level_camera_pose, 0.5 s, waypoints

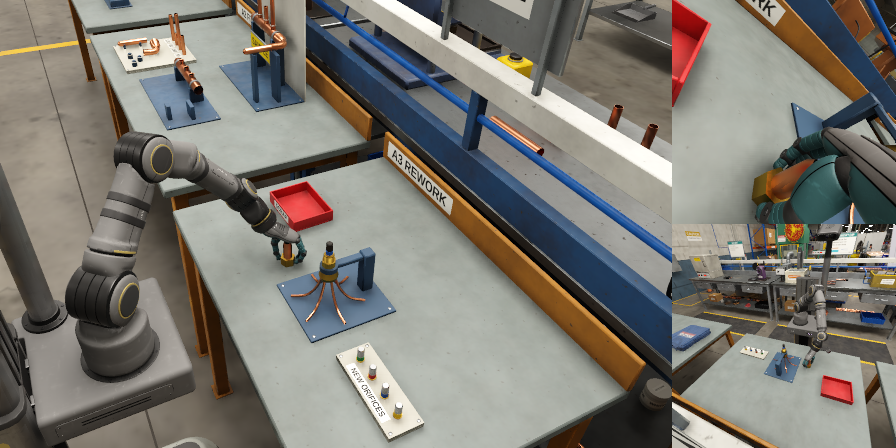R -93 1005 1110, 0 100 0, 99 0 -15, 33, tips 12 17 105, 20 63 105, 6 63 105. Base. Camera 1024, 2 63 78, 100 -3 0
R477751527500600500599500485033t500500500i500500500m500500500 B500500500

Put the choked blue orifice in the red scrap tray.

R477750527500600500599500485049t500491500i500507500m500507500
